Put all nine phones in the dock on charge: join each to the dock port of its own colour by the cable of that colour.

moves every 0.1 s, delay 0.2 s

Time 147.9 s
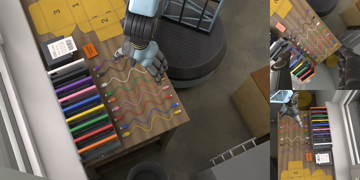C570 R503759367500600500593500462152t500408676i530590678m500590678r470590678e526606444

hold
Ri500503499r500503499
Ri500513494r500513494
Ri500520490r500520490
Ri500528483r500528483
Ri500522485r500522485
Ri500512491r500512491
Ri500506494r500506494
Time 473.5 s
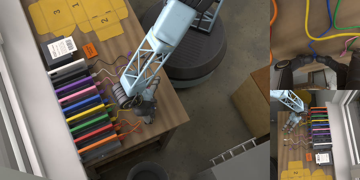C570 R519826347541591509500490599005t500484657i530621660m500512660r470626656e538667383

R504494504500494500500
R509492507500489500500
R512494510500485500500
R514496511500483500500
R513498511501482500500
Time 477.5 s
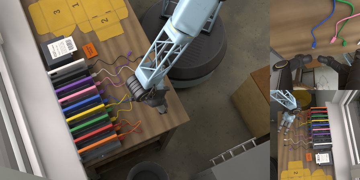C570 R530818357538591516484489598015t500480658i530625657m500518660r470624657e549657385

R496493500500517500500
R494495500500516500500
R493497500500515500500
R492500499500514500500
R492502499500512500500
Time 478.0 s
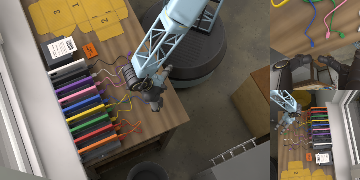C570 R527814357540592504515489598015t500480658i530625657m500518660r470624657e547651389

R494504499500509500500
R496505500500507501500
R497507500
R498507500500502500500
R500505500
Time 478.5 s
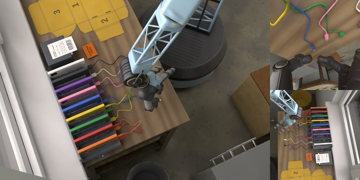C570 R524816356539592497532489594015t500480658i530625657m500518660r470624657e543651390

hold
hold
hold
hold
R500502500499500497500
R499505500498500494500
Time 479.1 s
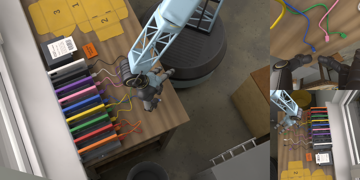C570 R524818356540592497533489594015t500480658i530625657m500518660r470624657e543653389

R498508500496500489500
R498509499495500486500
R498510499494500485500
R498511499495501486500
R499511500497501491500
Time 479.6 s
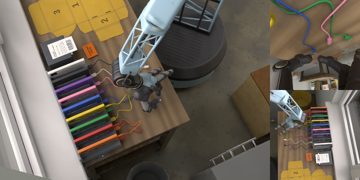C570 R524821356554584492531489594015t500480658i530625657m500518660r470624657e532658390

R500509500
R501508500499500499500
R500507500
R499505500
hold
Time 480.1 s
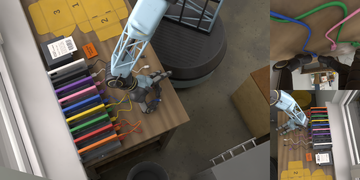C570 R524825356562577489530489595015t500480658i530625657m500518660r470624657e521666390

hold
R499503501t500503501m500496500
Rt500504501m500495500
Rt500504501m500495500
Rt500504501m500495500
Rt500501500i500499501m500496498r500500501
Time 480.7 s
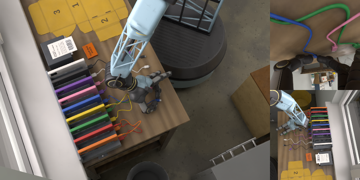C570 R524826355562577488530490595008t500483657i530625657m500515660r470624657e521667390

Rt500505496i500496503m500488492r500495504
Rt500510493i500492507m500480486r500493506
Rt500512492m500478485r500492506
Rt500514493i500493506m500478486r500492506
Ri500491507m500477486r500492506
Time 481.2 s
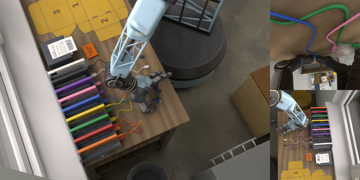C570 R524826355562577489530490595005t500484656i530624658m500513659r470620661e521667390

Rt500514492i500491507r500492505
Rm500477485r500492505
Rr500492505
Ri500492506r500492505
Rr500492505
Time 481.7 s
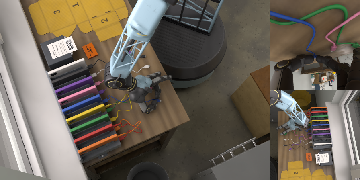C570 R524826356562577489530489595005t500484657i530621660m500512660r470608669e521667390

R500498500r500491504
R498489501500501500500
R494480501501506496500i500492506r500495502
R489474504502515491500t500513492i500492505m500479486
R484473507503523485500t500510494i500492505m500483489r500498501
